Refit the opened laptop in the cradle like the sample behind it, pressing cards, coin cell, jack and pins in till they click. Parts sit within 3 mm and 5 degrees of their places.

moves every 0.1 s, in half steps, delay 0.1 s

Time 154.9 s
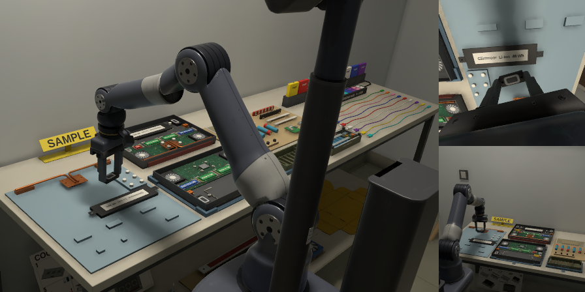C527 R451687560499600499456499410051e503584509

R622498555498458500500
R625498557498456500500
R623498557498456500500
R623498557498456500500
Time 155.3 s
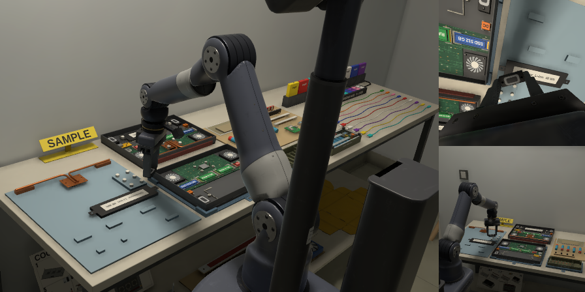C527 R478686572499600497488497401051e516580515

R620500555498456498500
R622500555498454498500
R622498555498454498500
R623498557500456498500
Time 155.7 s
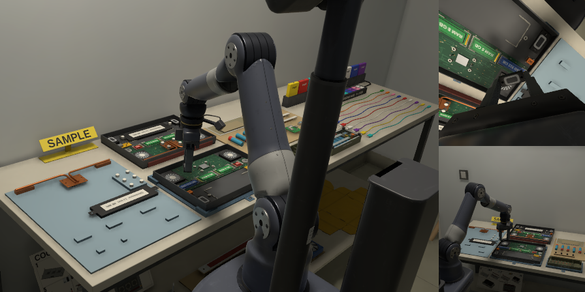C527 R501686583500600495517495402051e527581521

R623500557500456498500
R620498555498456498500
R620498555498458498500
R620498555500460498500
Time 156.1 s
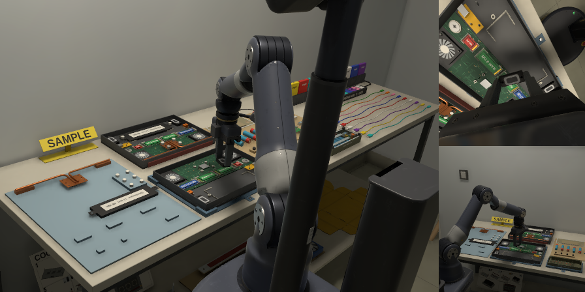C527 R532686597503600493551493415051e538585528

R618500553500464498500
R608500550500474498500
R596502543500482498500
R564512527500488498500
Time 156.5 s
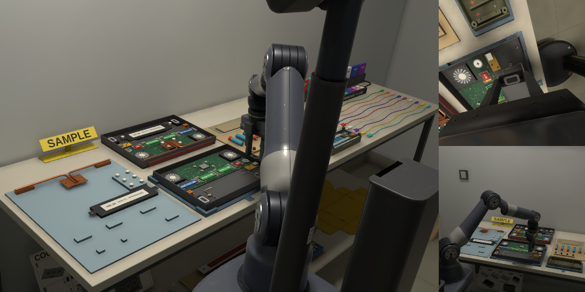C527 R553686606505600493567491426051e549591535

R533522516
R510528505502498500500
R504528500
R500524498500500500500
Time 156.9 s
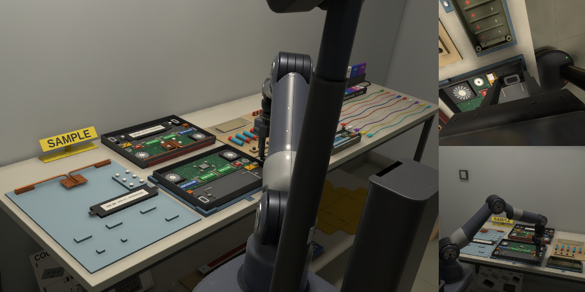C527 R560692609506600494570491429051e551595538

R500518498
R498510498
hold
hold
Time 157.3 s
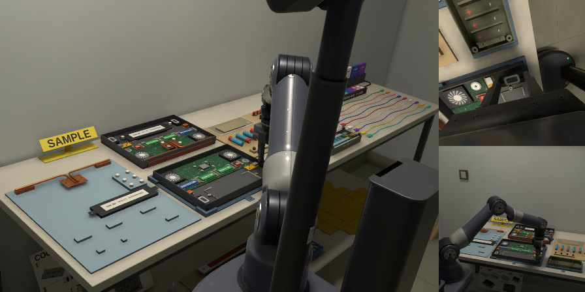C527 R560695609506600494570491429051e551596539

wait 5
R500500498
R498504498
R498508498
R500510498
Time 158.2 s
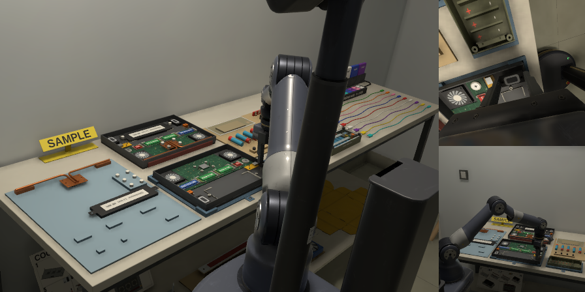C527 R560696609506600494570491429051e551597539

R500510498
R500510498
R500506498
hold
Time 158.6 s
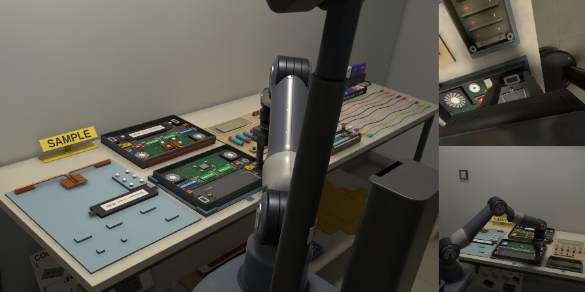C527 R560698609506600494570491429051e551598540

R502500498
hold
hold
R502498498500500500510
R502498498500500500507
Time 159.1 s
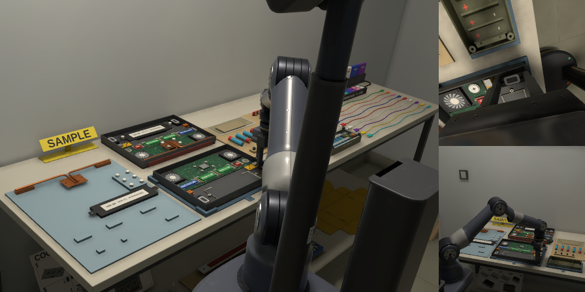C527 R560699609506600494570491429058e551598540

hold
hold
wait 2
R498488498
R496474496
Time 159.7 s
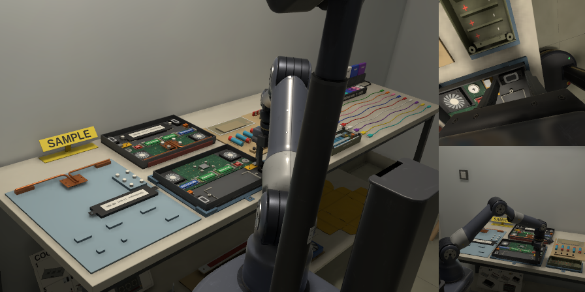C527 R560698609506600494570491429058e551598540

R487454491
R471444482500500500503
R437452467
R408472451500500500510
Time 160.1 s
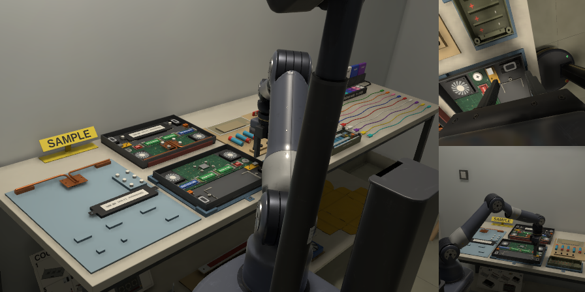C527 R553688606506600494570491429061e547590534

R389486440502500502500
R381494435
R381498435502500502500
R381500435502500504500
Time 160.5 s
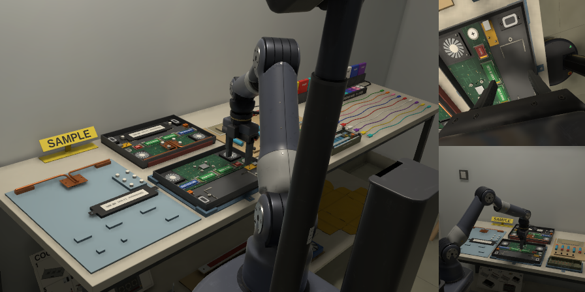C527 R527686592505600496570493429068e536582525

R381498435
R381498437502500504500
R379500435502500504500
R381500435502500504500
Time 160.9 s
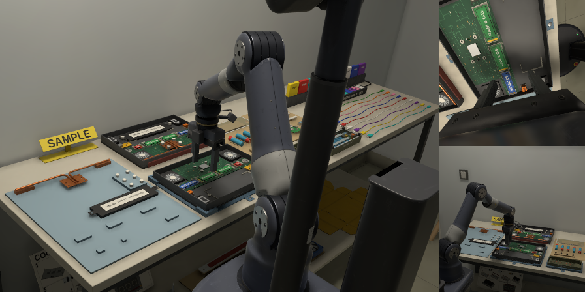C527 R497687577503600498570497429068e525578517

R381500437502500504500
R381498437502500504500
R383498437
R383500437500500504500
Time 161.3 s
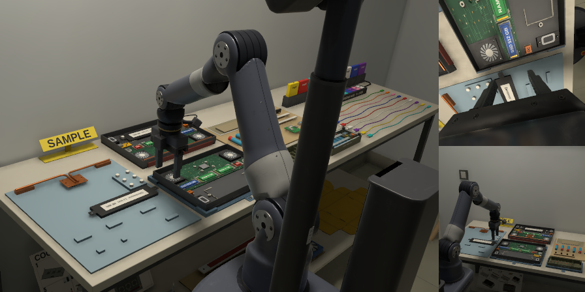C527 R473686565501600500570499429068e513578510

R393506442
R408514451
R437526467
R467536482
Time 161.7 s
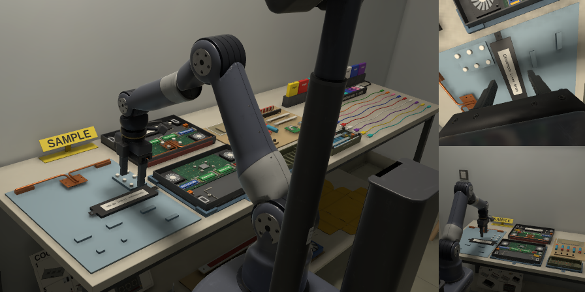C527 R453690555501600500570499429068e503582507

R487538493
R500532498
R504524500
R502514500502498500500
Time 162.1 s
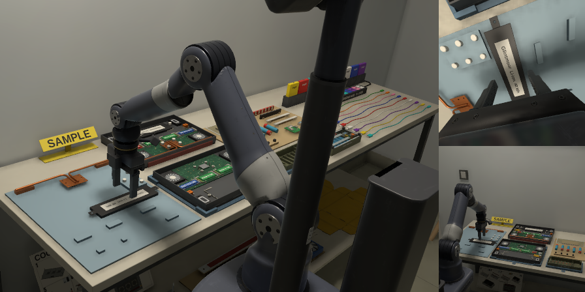C527 R451697554500600499570500429068e500586509

R502508500
hold
R502500500
hold
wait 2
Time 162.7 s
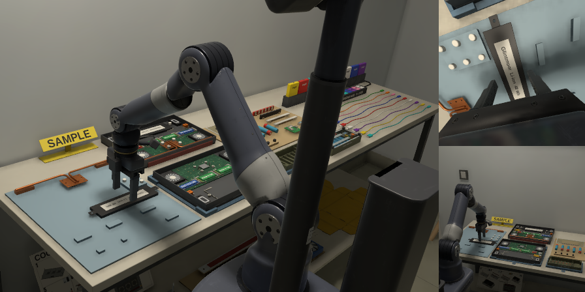C527 R451699554500600500571500430068e499586509

hold
hold
R504498500
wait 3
R504508502500502500500
R504516502
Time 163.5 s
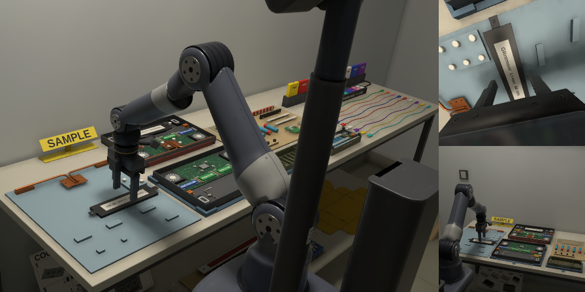C527 R452699554500600500571500429068e499587510

R504524500
R502524500
R502518500
R502510500
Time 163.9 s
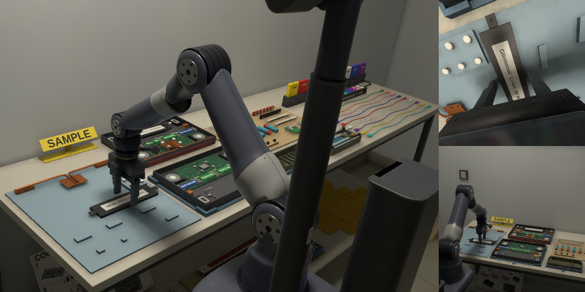C527 R452704554501600500570500429068e497589511

hold
hold
R502498500500500502479
hold
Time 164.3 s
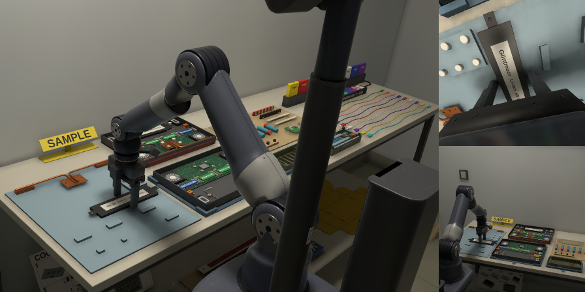C527 R452705554500600500570500429068e497589511

hold
R502498498
hold
hold
R502486500
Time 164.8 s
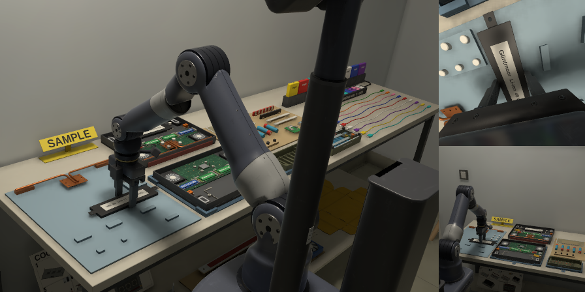C527 R452705554500600500570500429055e497589511

R502472500
R502452500
R502436500500502500500
R506430502500512500500
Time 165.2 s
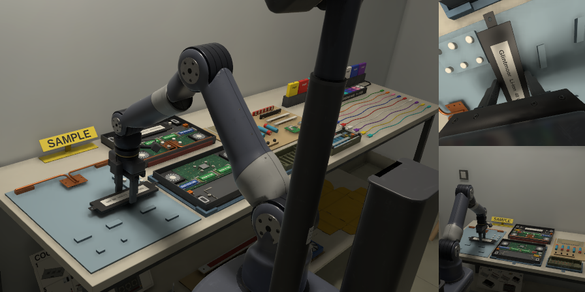C527 R452698554500600500570500429055e501585508

R514438505500526500500
R535458513500552500500
R556480520500578500500
R577492530500592500500
